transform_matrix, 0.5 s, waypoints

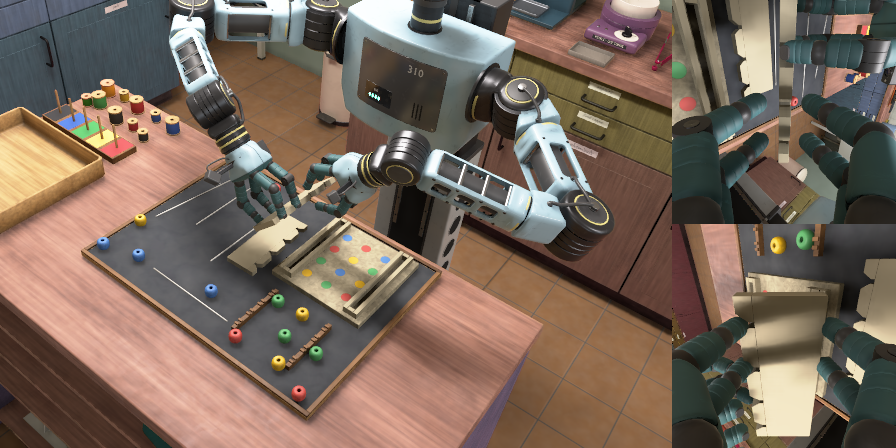R 466 -18 138, 0 71 -70, 0 -70 -71, 53, tips 20 -34 131, 19 35 131, -19 35 131, -19 -35 131. L 393 26 167, 0 -71 -70, 0 -70 71, 26, tips 19 21 131, 19 -21 132, -19 -21 132, -19 21 131. Base. Camera 1174 576 949, -62 -41 -67, -61 79 8
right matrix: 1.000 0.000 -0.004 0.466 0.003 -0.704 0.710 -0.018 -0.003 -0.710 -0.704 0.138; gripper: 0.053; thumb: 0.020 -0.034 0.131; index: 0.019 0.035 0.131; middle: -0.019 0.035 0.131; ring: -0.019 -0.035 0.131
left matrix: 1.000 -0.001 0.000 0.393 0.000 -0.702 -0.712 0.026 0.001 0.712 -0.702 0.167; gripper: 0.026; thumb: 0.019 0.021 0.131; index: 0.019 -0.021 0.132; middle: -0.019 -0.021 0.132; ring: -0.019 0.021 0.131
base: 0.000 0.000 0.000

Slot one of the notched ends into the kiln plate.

right matrix: 1.000 -0.003 -0.007 0.466 0.003 -0.704 0.710 -0.019 -0.007 -0.710 -0.704 0.139; gripper: 0.039; thumb: 0.019 -0.019 0.128; index: 0.021 0.009 0.125; middle: -0.017 0.009 0.125; ring: -0.017 -0.008 0.124
left matrix: 1.000 -0.014 0.001 0.393 -0.009 -0.701 -0.713 0.004 0.011 0.713 -0.701 0.143; ring: -0.019 0.021 0.132
